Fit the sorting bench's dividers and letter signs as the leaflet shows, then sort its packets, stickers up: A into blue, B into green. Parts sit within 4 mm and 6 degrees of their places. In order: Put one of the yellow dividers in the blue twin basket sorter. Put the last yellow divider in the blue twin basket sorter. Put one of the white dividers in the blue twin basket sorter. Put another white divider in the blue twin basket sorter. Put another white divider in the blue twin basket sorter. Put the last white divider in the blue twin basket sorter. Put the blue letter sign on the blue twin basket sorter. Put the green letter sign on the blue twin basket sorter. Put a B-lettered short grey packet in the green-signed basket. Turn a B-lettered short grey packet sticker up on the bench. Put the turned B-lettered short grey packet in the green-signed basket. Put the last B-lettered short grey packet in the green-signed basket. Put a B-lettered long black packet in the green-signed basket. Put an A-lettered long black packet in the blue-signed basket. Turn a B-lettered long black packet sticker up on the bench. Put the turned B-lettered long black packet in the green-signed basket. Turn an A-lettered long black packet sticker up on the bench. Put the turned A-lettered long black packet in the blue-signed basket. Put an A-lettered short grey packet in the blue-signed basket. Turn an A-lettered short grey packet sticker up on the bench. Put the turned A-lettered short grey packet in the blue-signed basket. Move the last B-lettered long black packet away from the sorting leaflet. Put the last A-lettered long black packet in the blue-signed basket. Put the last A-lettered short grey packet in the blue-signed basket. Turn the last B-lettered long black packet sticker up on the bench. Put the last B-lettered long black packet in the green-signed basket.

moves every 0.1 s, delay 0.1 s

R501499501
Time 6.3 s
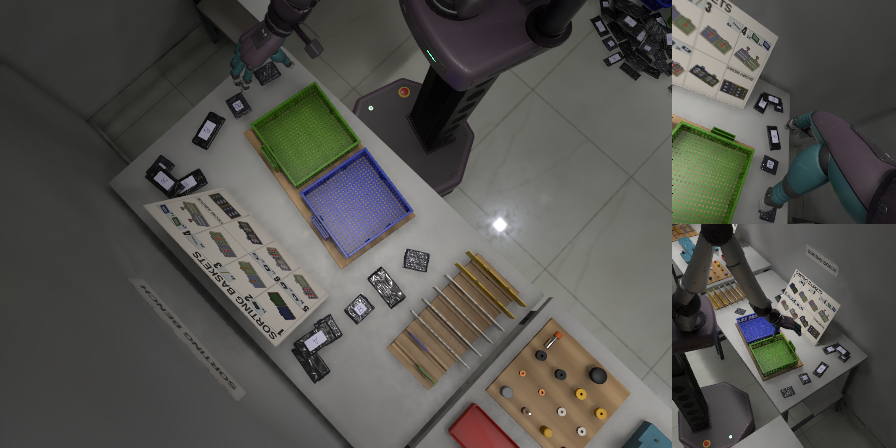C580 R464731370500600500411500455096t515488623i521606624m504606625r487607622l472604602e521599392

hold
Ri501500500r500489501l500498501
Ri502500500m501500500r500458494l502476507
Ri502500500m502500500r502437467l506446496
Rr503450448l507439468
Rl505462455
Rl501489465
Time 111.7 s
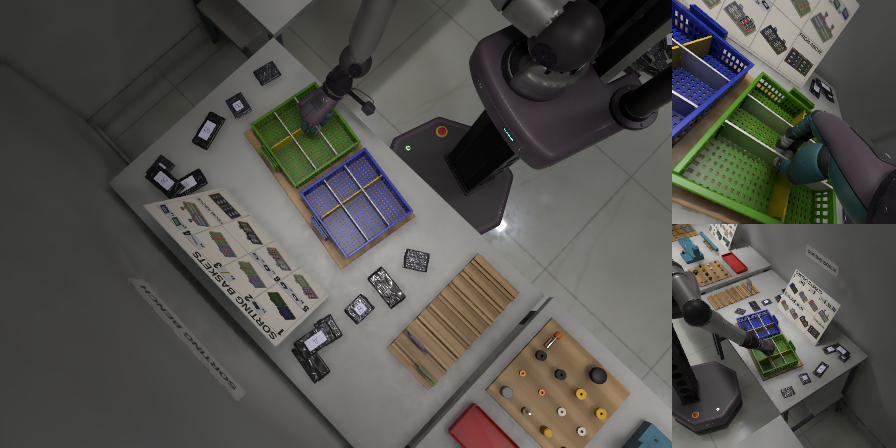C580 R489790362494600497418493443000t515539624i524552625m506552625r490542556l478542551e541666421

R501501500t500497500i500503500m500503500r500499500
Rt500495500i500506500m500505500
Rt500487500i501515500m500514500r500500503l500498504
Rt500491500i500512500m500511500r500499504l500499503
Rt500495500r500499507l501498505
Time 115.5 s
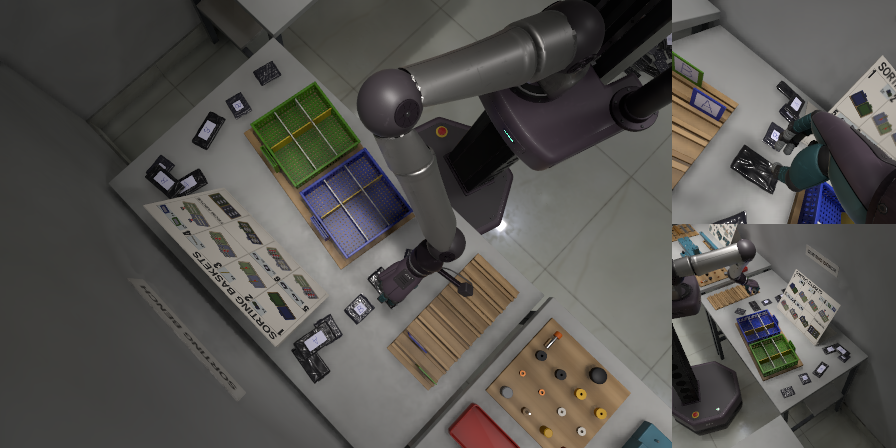C580 R541776250499600500426499432018t515531624i524563625m506564625r490540566l478539559e523658320

R529506438500498499500t501504499i500498499m500498499r500500499l501500500e527519454
R526506444500498500500t500498500i500501500m500501500r500500501e526519460
R521504456500498500500t500499500m500500501
R515503469
R508501484
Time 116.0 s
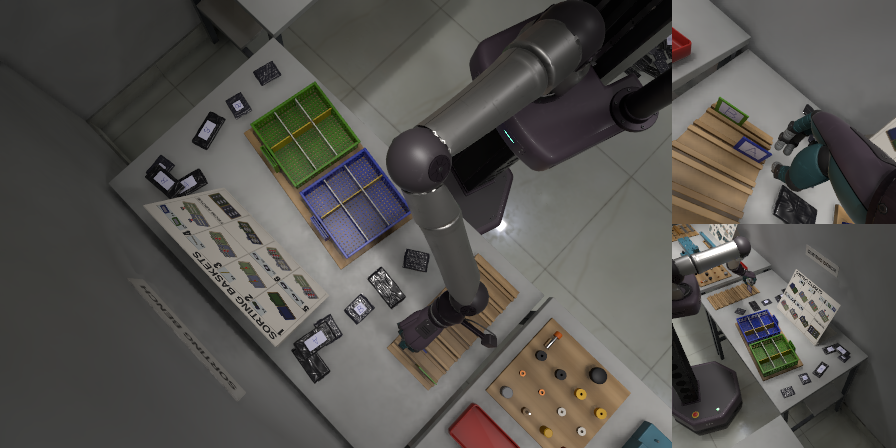C580 R552779225500600501429500430016t515532624i524562625m506563625r490540566l479539559e535665301

hold
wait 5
R500499502
hold
R500499502
R500499502
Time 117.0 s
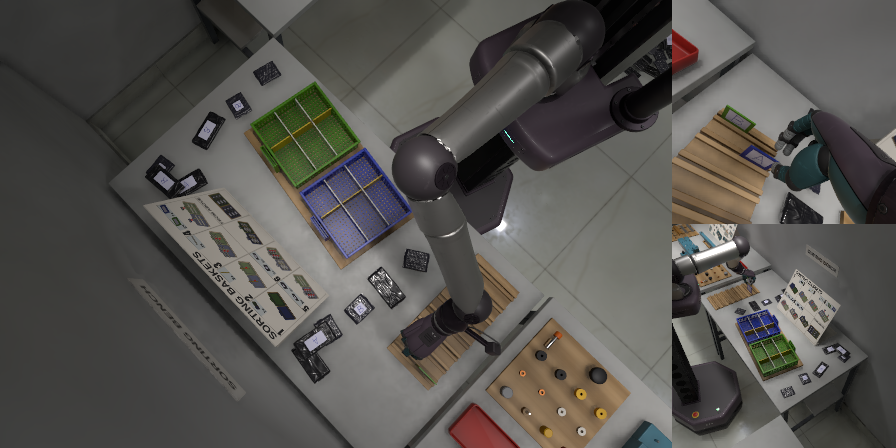C580 R553779223500600500429500430016t515531624i524563625m506563625r490540566l479539559e537667298

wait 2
R500506500
R500513499
R500519499
R499520499
R499518500
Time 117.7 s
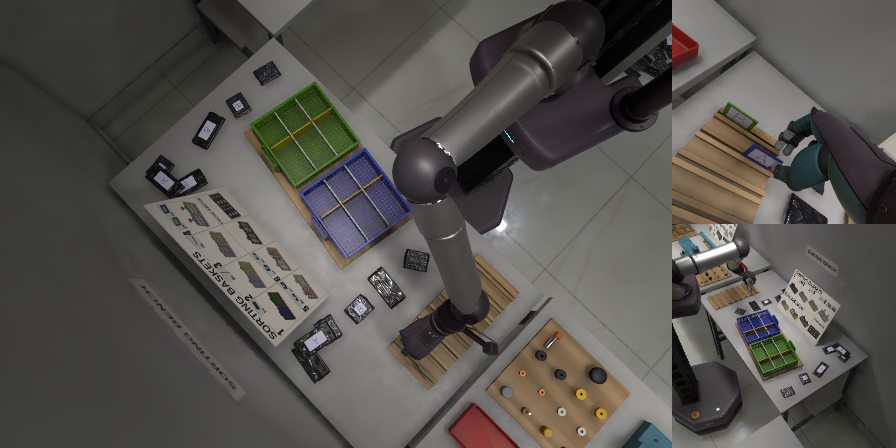C580 R553783222500600500429500430016t515531624i524563625m506563625r490540566l479539559e538670297

R500515500
hold
R501503501
hold
Rt500504500i500496500m500495500
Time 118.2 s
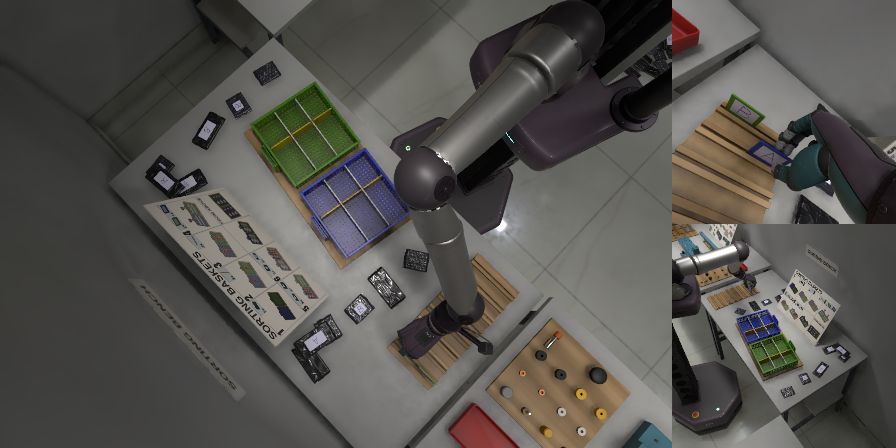C580 R553789222500600500429500430016t515531624i524563625m506563625r490540566l479539559e539674296

hold
Rt500504500i500496500m500495500
Rt500504500i500496500m500495500
Ri500496500m500495500
Rt500504500i500495500m500494500
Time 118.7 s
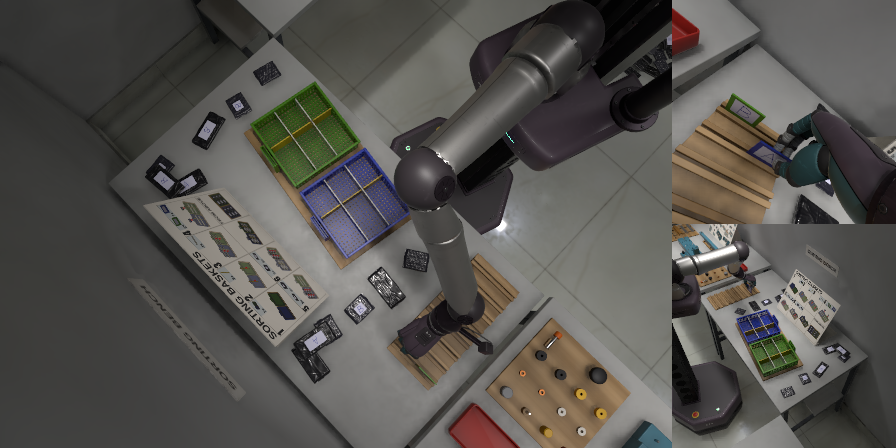C580 R553789222500600500429500430005t515537624i524557625m506555626r490540566l479539559e539674296

Rt500504500i500495500
Rt500499500i500495500m500499499
Rt500507498i499498499m500496498r500500499
Rt501515494i498496497m499493496r500500497l500500498
Rt502521491i498494496m499490495
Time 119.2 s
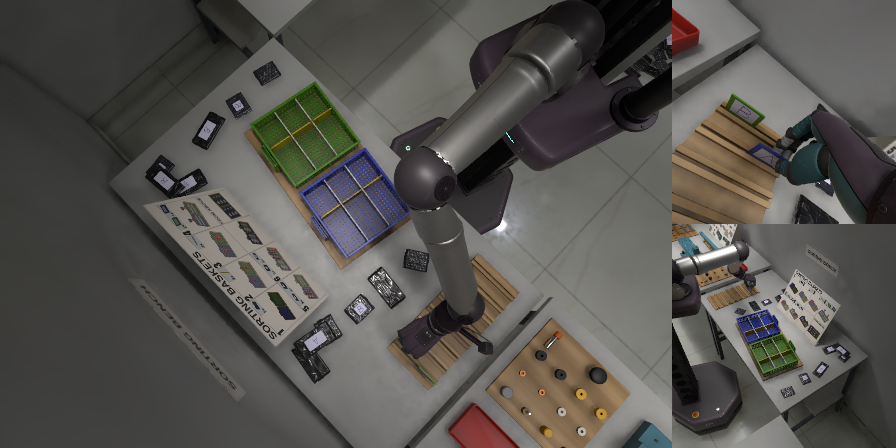C580 R553789222500600500429500430000t515538625i524553625m506552626r490540566l479539559e539674296

Rt502519492i498493497r500500497l501500497
Ri498492497r500500497
Rm499489494r500500497l501500498
Rr500500497l500500498
hold
R500497502r500500497l500500498
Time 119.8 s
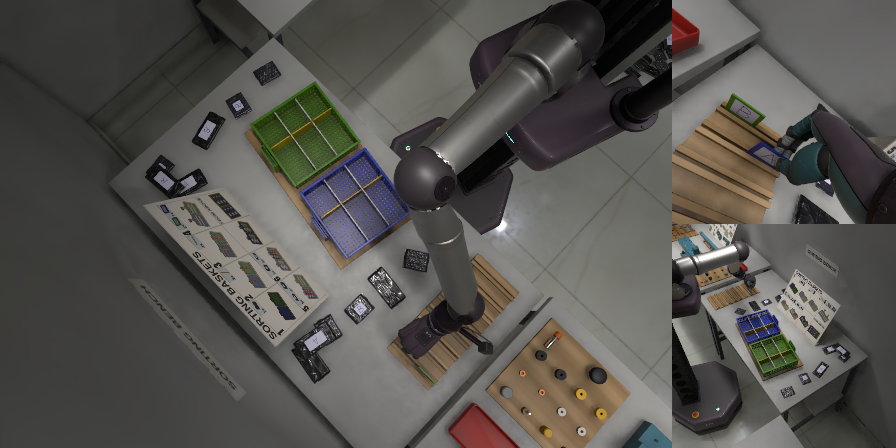C580 R553789222500600500429500430000t515540624i523553625m507552625r490540560l479539554e539674296

R500487502
R500474502r500501498l500501498e495482506
R500458503e493470510
R498449508e491462515
R485454522500501500500m499490495r499501499l500501499
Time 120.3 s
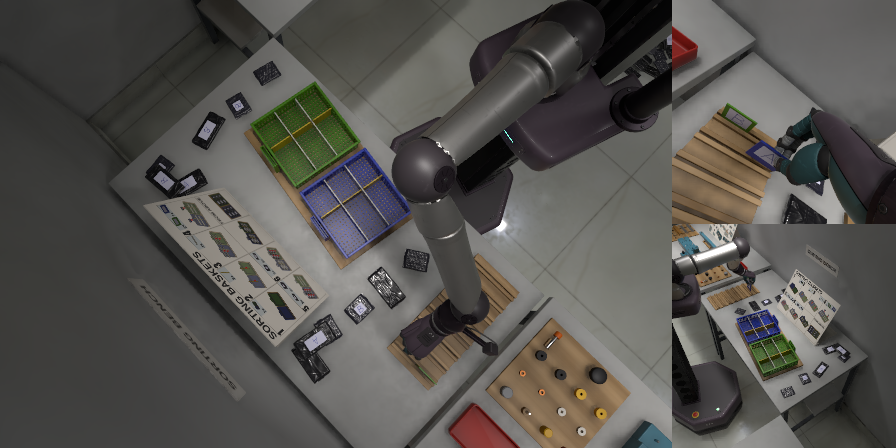C580 R553779222500600500429500430000t515540624i523553625m507552625r490540558l479540552e537669298

R472468538500502500500
R459483552500503500500
R453493558500503500500r500501499l500501499e473480549
R451497561500504500500e473486553
R450499562500504499500e476488555
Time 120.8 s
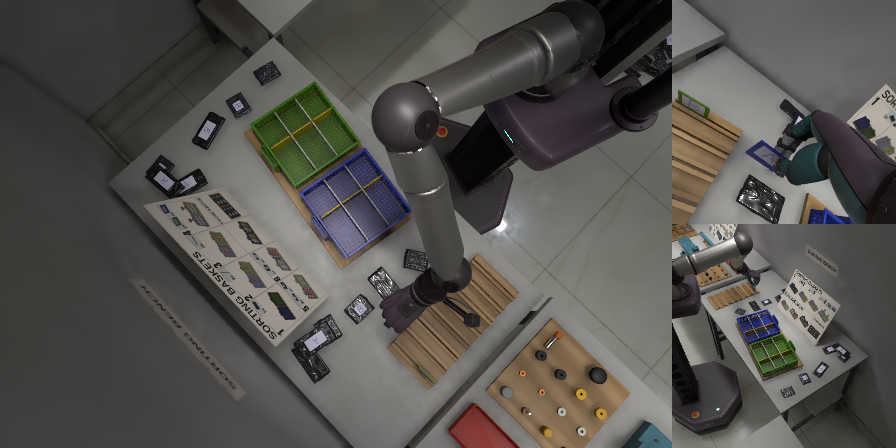C580 R538768241499600500426499432000t515540624i523553625m507552625r490542556l478542551e528654313

R450498562500504500500e481487555
R450498561500504500500e485487556
R451498561500504500500e488488557
R450498561500504500500e492488555
R450499562501503500500e495490555
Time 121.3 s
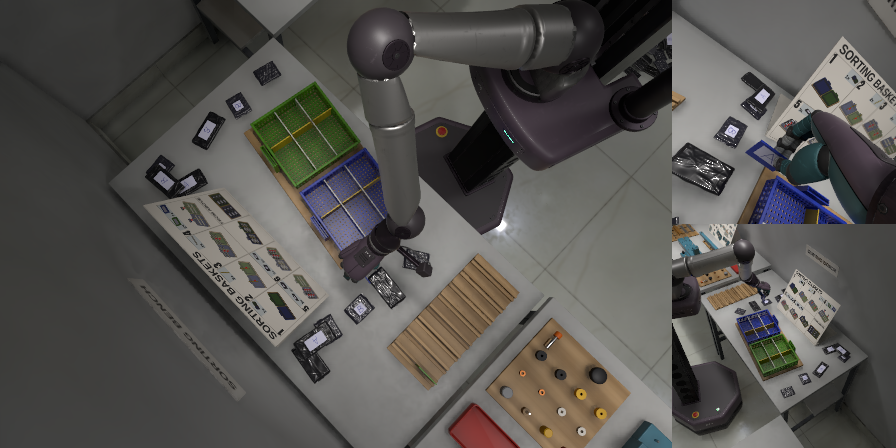C580 R515768267500600500422499437000t515540624i523553625m507552625r490542556l478542551e519648338

R450498561500503500500
R453498559500504500500
R457499553500504500500
R469506538
R482512522
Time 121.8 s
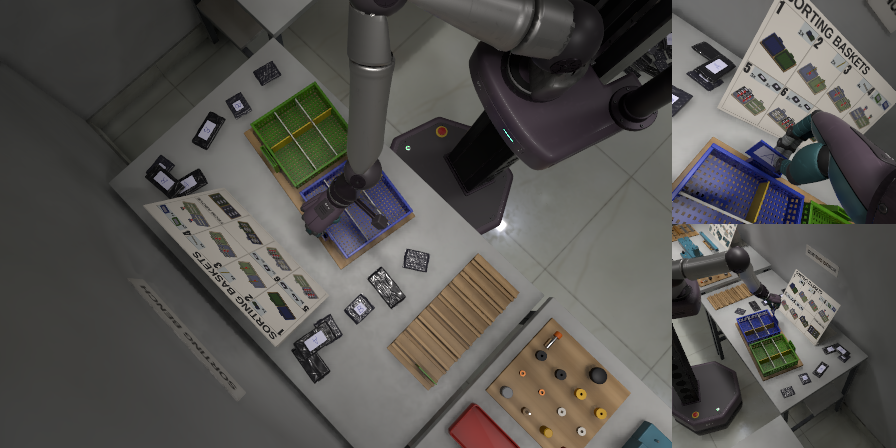C580 R492768294500600500419500442000t515540624i523553625m507552625r490542556l478542551e519644363

R494511509
R499505503i499493497m498489494r500501500
hold
hold
hold
hold
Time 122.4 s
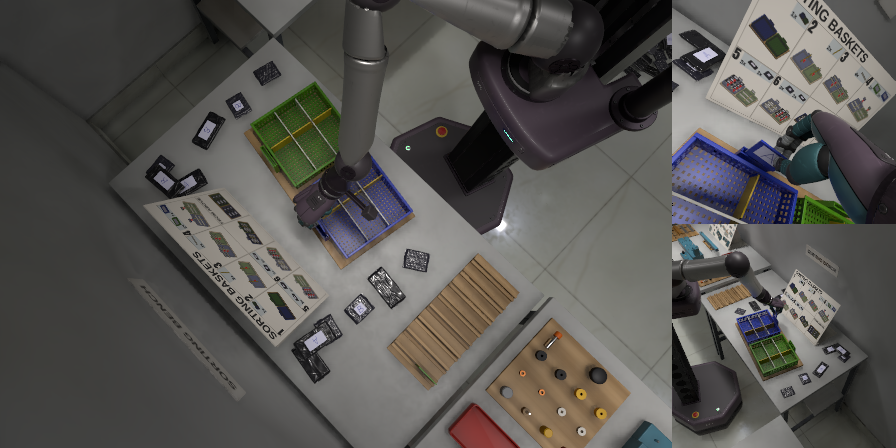C580 R490771297500600500419500442000t516540624i523553625m507552625r490543556l478542551e518647365

hold
R501499499
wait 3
R500501500501499504500
R500503498503499507500e496511498
R500504497504498509500
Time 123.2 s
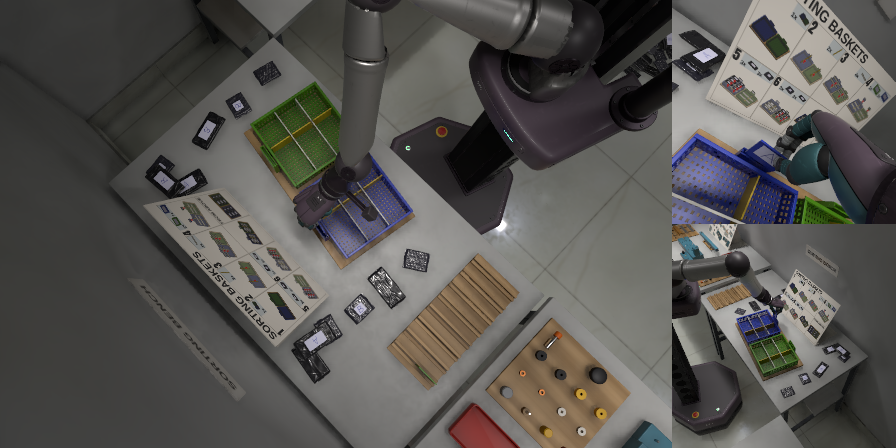C580 R490771296498600500419499442000t516540624i523553625m507552625r490543556l478542551e518647364

R500504497504498509500
R501505499
R501505500501500503500
R502503500
R502502499i499494498
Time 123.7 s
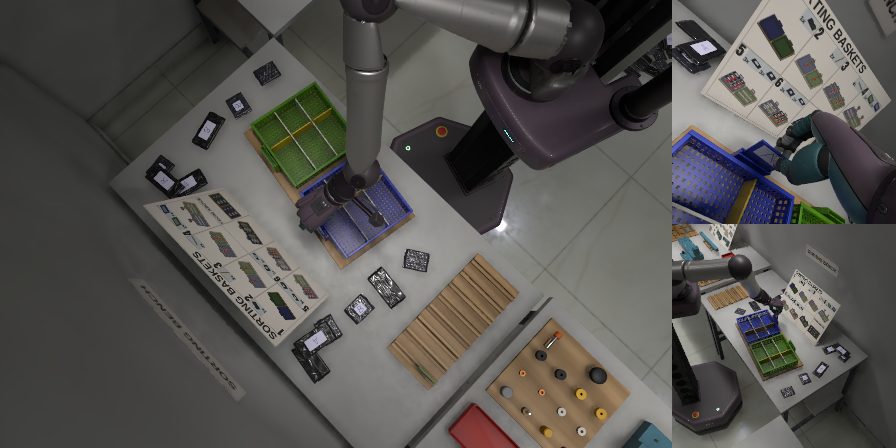C580 R490773295488599505421493440000t516540624i523553625m507552625r490543556l478542551e516651363

R502502500498500499500
R500502501496500497500
R499503503494500496500
R499504504494500495500
R499506504
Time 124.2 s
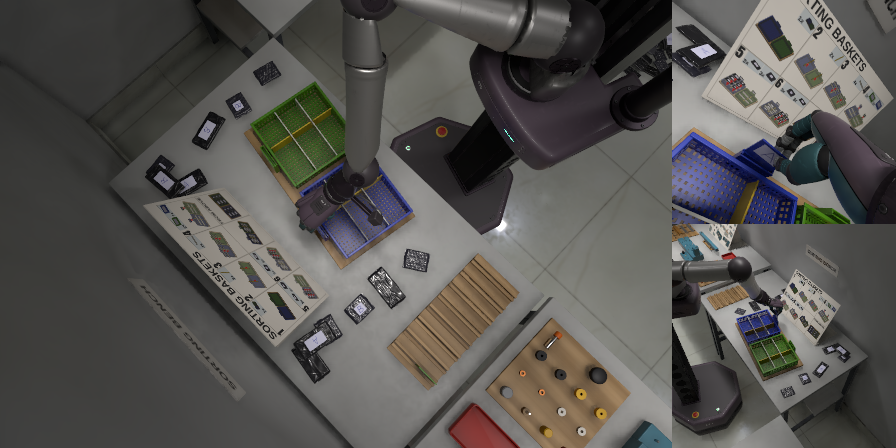C580 R490774295490600501420493440000t516540624i524553625m507552625r490543556l478542551e516653366

R500508503497500498500
R501508502499500499500
hold
hold
hold
